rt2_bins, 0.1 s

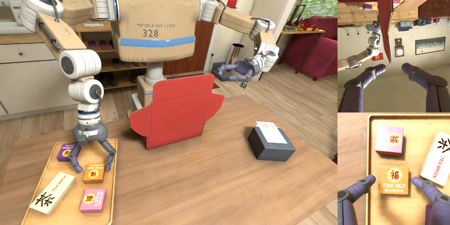R 559 -394 868, 40 -12 -91, -28 -96 0, 65, tips 0 -41 146, 0 41 147. L 515 62 1099, 21 -98 -5, 98 21 6, 28, tips 0 23 146, 0 -22 146. Base. Camera 908 -340 1353, -68 36 -64, 39 92 9

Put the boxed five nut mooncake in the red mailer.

0 128 128 122 128 128 128 141 128 129 128 128 127 128 128 128 128 128 128 128 198 128 128 128 128 128 128 128 128 128
